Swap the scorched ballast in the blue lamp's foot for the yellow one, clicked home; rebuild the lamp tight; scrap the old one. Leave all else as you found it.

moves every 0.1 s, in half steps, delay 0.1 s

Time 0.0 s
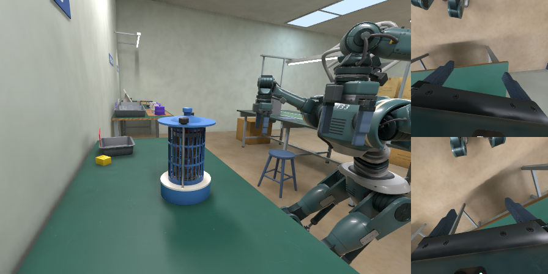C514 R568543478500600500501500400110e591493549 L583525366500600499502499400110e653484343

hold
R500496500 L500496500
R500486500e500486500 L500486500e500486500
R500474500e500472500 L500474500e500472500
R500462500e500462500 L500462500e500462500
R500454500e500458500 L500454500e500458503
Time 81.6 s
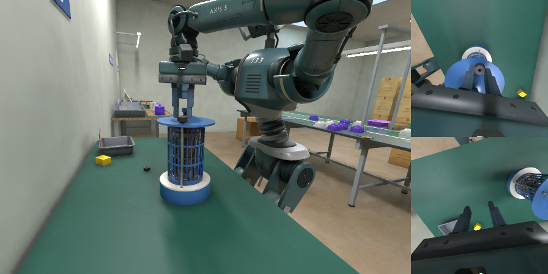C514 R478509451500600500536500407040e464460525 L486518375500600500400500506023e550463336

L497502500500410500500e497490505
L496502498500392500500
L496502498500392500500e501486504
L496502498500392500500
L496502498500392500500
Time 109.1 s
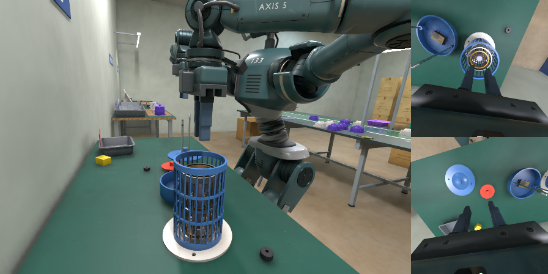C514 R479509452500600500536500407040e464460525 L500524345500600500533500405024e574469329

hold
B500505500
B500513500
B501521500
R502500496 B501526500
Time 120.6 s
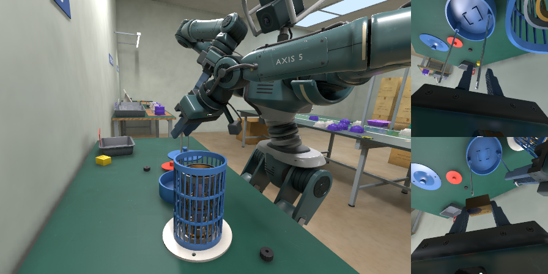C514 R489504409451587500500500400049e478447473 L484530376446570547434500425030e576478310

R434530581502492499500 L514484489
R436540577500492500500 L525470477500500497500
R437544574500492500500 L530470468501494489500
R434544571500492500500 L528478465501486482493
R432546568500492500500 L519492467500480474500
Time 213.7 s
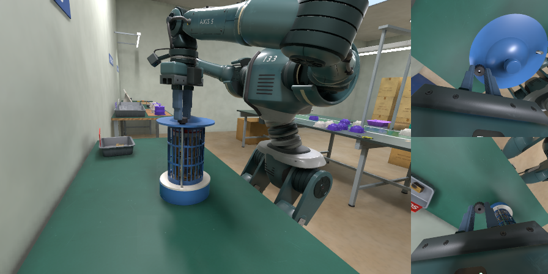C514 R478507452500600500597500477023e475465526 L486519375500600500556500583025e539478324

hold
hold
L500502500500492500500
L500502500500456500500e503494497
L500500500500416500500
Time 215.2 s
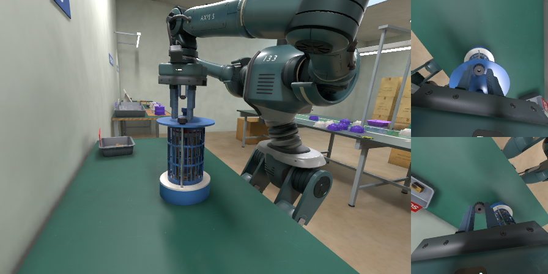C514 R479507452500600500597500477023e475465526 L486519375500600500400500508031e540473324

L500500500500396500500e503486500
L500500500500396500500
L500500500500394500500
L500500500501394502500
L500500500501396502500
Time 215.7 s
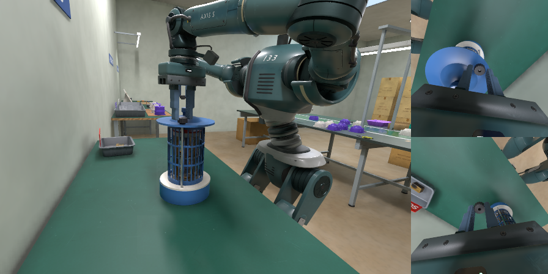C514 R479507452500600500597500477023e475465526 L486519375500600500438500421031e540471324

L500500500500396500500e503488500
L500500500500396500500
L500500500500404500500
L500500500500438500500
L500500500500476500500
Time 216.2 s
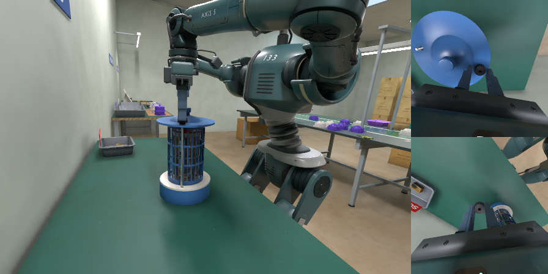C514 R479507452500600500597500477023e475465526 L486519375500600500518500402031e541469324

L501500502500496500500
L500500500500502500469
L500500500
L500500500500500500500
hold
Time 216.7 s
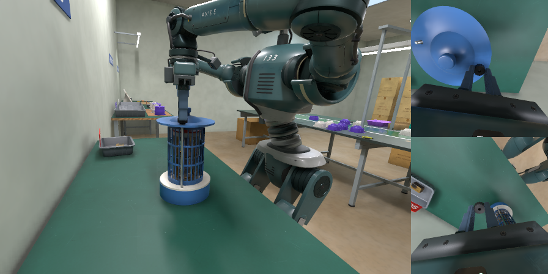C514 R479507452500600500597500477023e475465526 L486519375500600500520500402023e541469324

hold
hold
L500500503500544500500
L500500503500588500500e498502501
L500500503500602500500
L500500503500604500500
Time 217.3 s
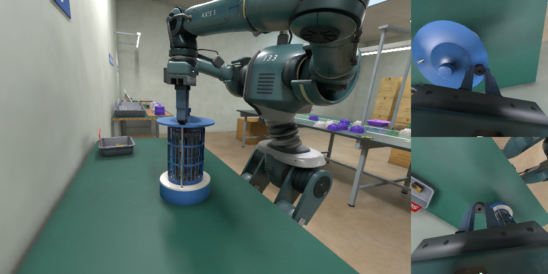C514 R479507452500600500597500477023e475465526 L486519375500600500470500405023e541470324

L500500503500606500500
L500500503500606500500e499508498
L500500503499606498500
L500500503499606498500
L501500502500608500500e497504503
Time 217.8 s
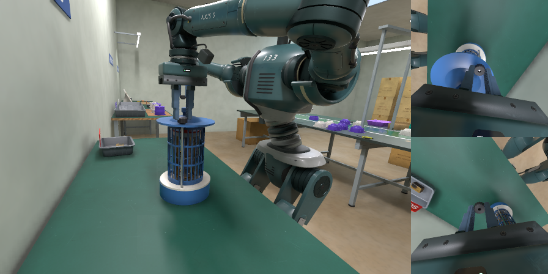C514 R479507452500600500597500477023e475465526 L486519375500600500404500471023e540473324

L501500502500608500500
L501500504500606500500
L501500502500606500500
L501500502500606500500e497504503
L501500502500606500500
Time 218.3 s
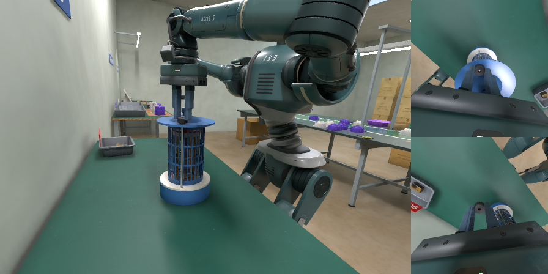C514 R478507452500600500597500477023e475465526 L486520375500600500424500565023e540474324

L501500502500604500500
L501500502499606498500
L501500502499606498500e497500503
L501500502499598498500
L501500502500562500500
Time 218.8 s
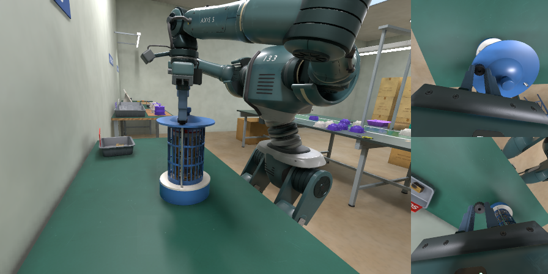C514 R479507452500600500597500477023e475465526 L486520375500600500508500600023e540476324

hold
hold
L501498502500502500500
hold
hold
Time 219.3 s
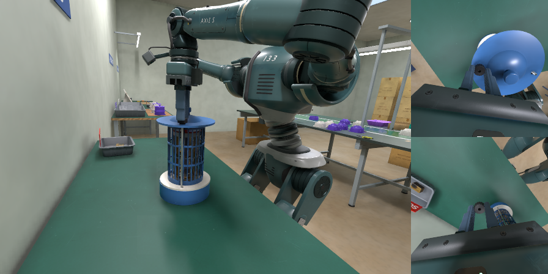C514 R478507452500600500597500477023e475465526 L486520375500600500518500598023e540476324

L501498502500520500500
L501498502499536498500
L501498502499528498500
L501500502500512500500
hold
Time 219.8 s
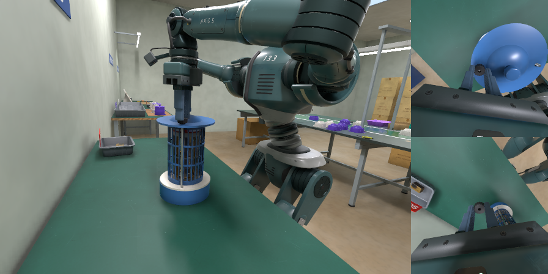C514 R478507452500600500597500477023e475465526 L486520375500600500535500594023e539477324

hold
hold
R506496475500496500500e493486475 L501498502500500500511
R510490448500492500500
R515486423500488500500 L501500502
R520488410500486500500
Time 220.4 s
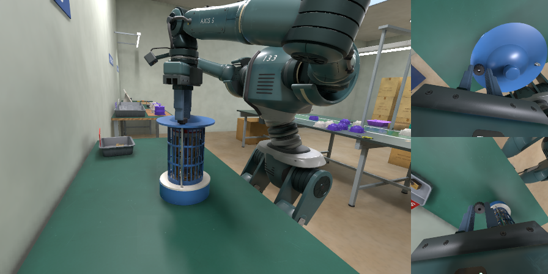C514 R480506445500600500598500481023e472462516 L487519375500600500535500594034e539477324

R521490401500484500500e485478399
R521492401498486501500e494480400 L499496498
R521498401498486501500e499486400 L502474499
R521508401498484501500 L505448496
R518524411500486500500 L519436479500494500500
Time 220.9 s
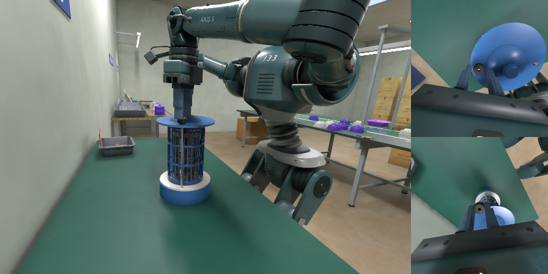C514 R486504418500600500600500495023e470458488 L487516375500600500535500594034e539474324

R513538427500488500500 L537440460500486500500
R509544454 L553452442500480500500
R505542481 L566468429500478500540e583490459
R500526497497500500500 L572482424499476498540
L572490424499474498540
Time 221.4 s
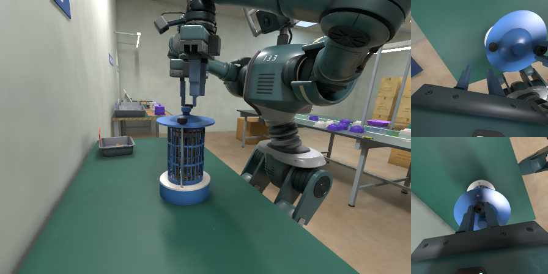C514 R489514404500600500600500502023e470463477 L500503361499600500520500598041e558471315

R500500500 L569496424502474499534
L568500425500476500500
L556504439500482500500
L540504457499486498500
L519502479
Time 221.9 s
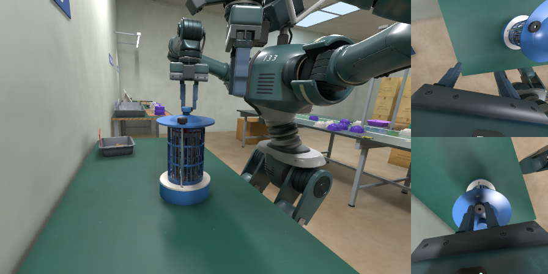C514 R489514404500600500600500502023e470463477 L518502342499600500499500600080e580476310

L505500493
hold
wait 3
R501498502
hold
hold
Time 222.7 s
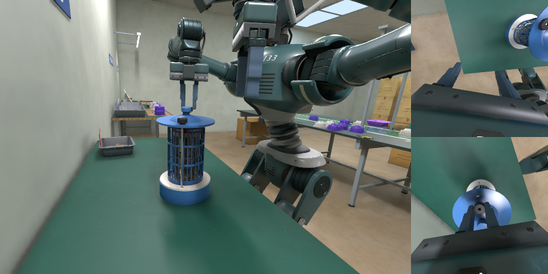C514 R489514404500600500600500502023e470463477 L519502341500600500497500600080e581476310

hold
R500502510500506500500
R501504520500512500500
R499504521500514500500
R499504518502512499500
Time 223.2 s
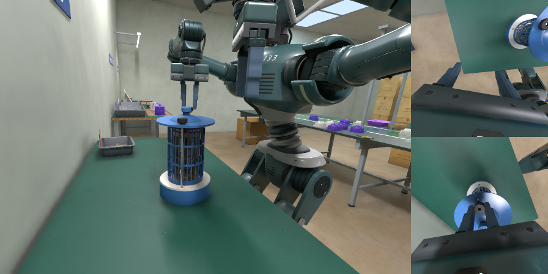C514 R489514408500600500600500495023e470463480 L519502341500600500498500600080e581476310

R500510510502510499500
R501514504500510500500
R500518500500514500500
R500518500500514500500
R500512500500508500500
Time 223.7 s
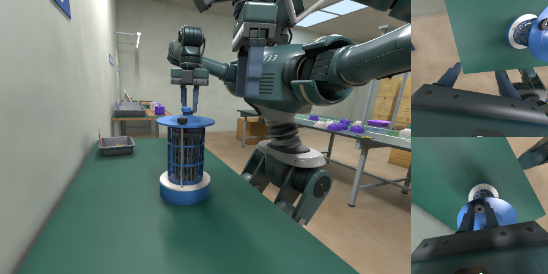C514 R489518409500600500599500484023e469464481 L519502341500600500498500600080e581476310

hold
hold
R500508500500544500500e503490500
R500508500500588500500e506480501
R500508500500606500500e506482501
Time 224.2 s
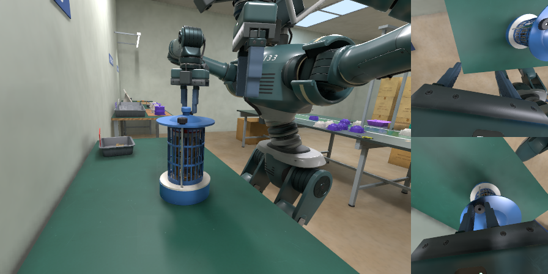C514 R489518409500600500588500453023e470461482 L519502341500600500497500600080e581476310

R500508500500606500500e506482501
R498508501500608500500e507480499
R498508501500608500500e507482499
R498508501500606500500e509480498
R498508501500608500500
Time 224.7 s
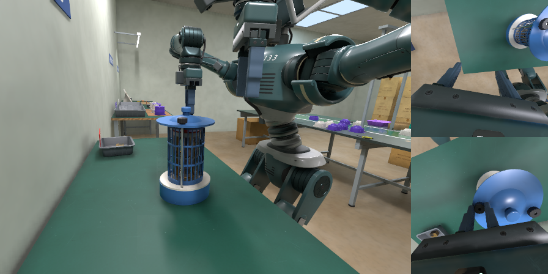C514 R489518409500600500509500400023e472456482 L519502341500600500497500600080e581476310

R497508503500608500500
R497508503500608500500
R497508503501608502500e513474497
R497508503500606500500e516470497
R498508504500608500500
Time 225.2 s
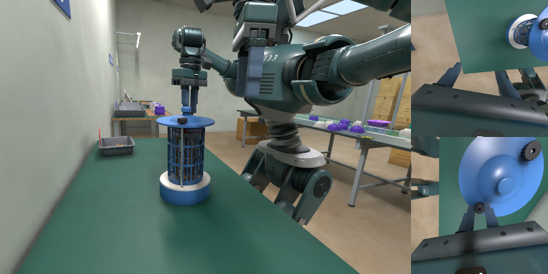C514 R489518408500600499421500438023e475449481 L519502341500600500497500600080e581476310

R498508504501608502500
R498508504503606500500
R498508504502608499500e519470495
R499508506500610500500
R499508506500610500500
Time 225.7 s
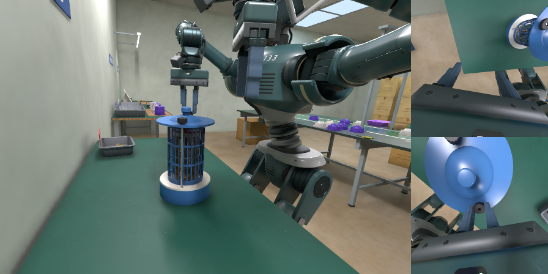C514 R489518408500600499406500534023e480441480 L519502341500600500498500600080e581476310

R498508504502606499500
R498508504502606499500
R500506503502606499500e531466488
R499506506502606499500
R501506504500608500500
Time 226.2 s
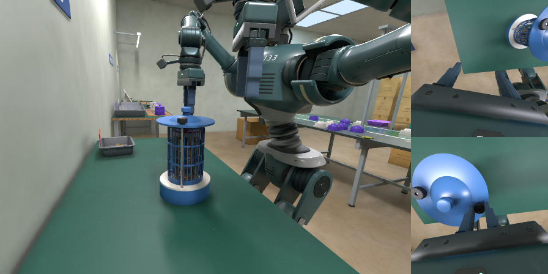C514 R489518408500600500476500597023e487433477 L519502341500600500497500600080e581476310

R500506503500608500500
R500506503500606500500
R500506503500606500500
R498506501500606500500
R497506503500600500500
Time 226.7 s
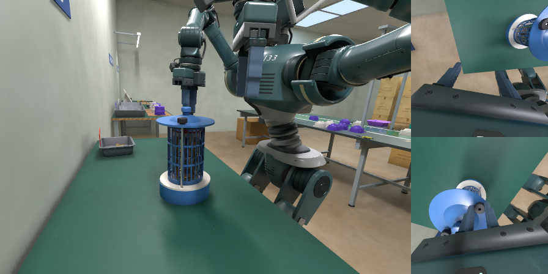C514 R489518409500600500569500573023e498425473 L519502341500600500497500600080e581476310

R497506503500562500500
R497506503500526500510
R497506503500506500508
R497504500
hold
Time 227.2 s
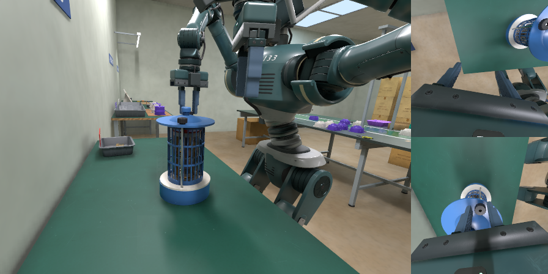C514 R489519409500600500586500550031e501424471 L519502341500600500498500600080e580476310

R502500499500492500500
R501500502500456500500
R501500502500416500500
R500500500500398500500
R500500500500396500500
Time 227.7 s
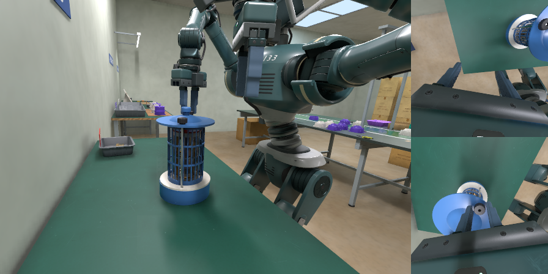C514 R489519409500600500550500586031e494427474 L519502341500600500498500600080e581476310

R502500499500394500500
R500500500500396500500e469526512
R500500500501396502500
R502500499501396502500
R500500500500396500500
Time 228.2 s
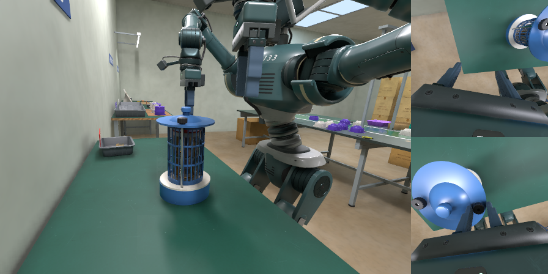C514 R489519409500600500456500590031e485435478 L519502341500600500497500600080e581476310

R500500500502396499500
R500500500502396499500
R502500499500396500500e479528506
R500500500500394500500
R500500500500396500500
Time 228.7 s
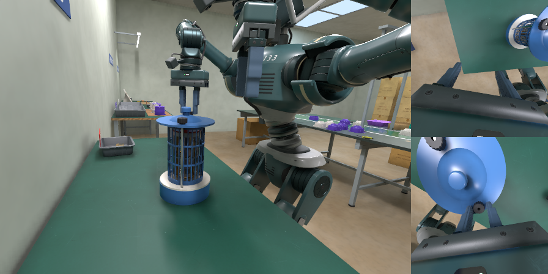C514 R489518409500600500401500513031e478444480 L519502341500600500497500600080e581476310

R500500500500396500500
R501500502500396500500e485524504
R501500502502394499500
R502500499502394499500
R500500500500396500500e488524502
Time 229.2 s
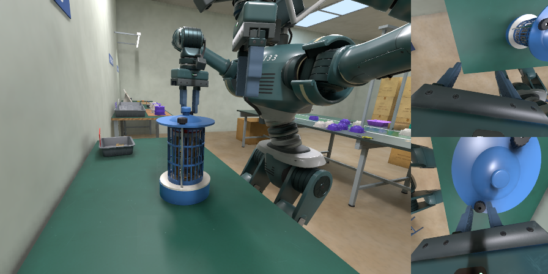C514 R489518409500600500434500425031e474451481 L519502341500600500498500600080e581476310

R500500500500396500500
R502500499500396500500
R500500500500396500500e492522499
R500500500500394500500
R500500500500396500500
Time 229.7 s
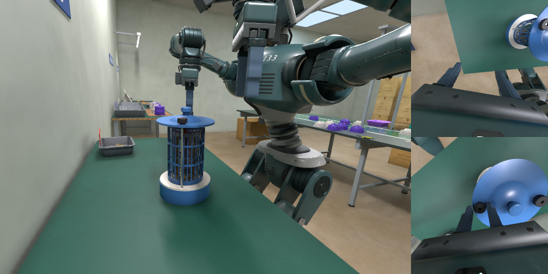C514 R489518409500600500526500404031e471458482 L519502341500600500497500600080e581476310

R500500500502396499500e493518498
R500500500500396500500
R502500499500396500500
R500500500500402500500
R500500500500438500500
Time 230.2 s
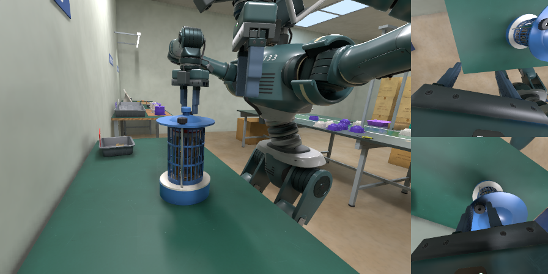C514 R489518409500600500594500466031e469463481 L519502341500600500498500600080e581476310

hold
hold
R500498500500500500469
hold
hold
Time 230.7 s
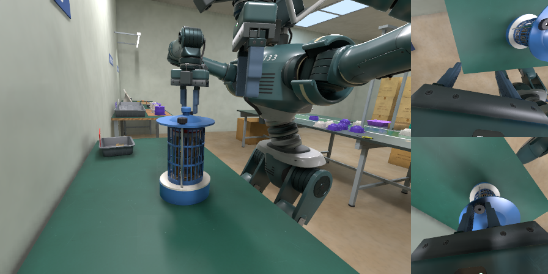C514 R489518409500600500597500475024e469464482 L519502341500600500497500600080e581476310

hold
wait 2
R500500500500544500500e504486499
R500500500500588500500
R500500500500604500500
R500500500500604500500
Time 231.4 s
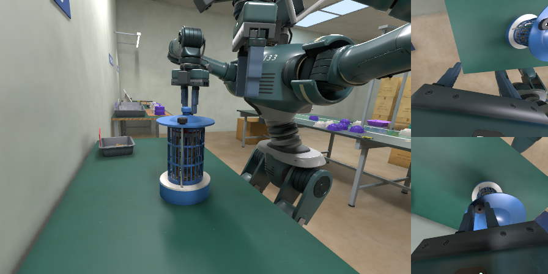C514 R489518409500600500578500438023e470461482 L519502341500600500497500600080e581476310

R498500501500604500500e510474500
R498500501500604500500
R498500501501606502500
R497500503500606500500
R497500503500604500500e510476500
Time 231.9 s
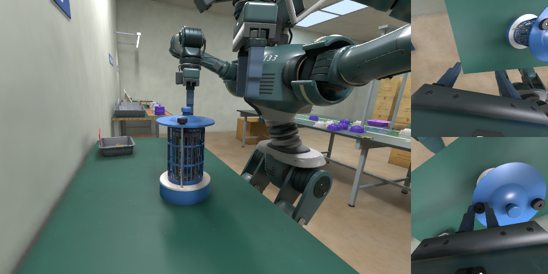C514 R489518409500600500493500400023e472455482 L519502341500600500497500600080e581476310

R497500503500606500500
R498500501500606500500
R498500501500604500500e516470497
R497500503500604500500
R498500504500604500500
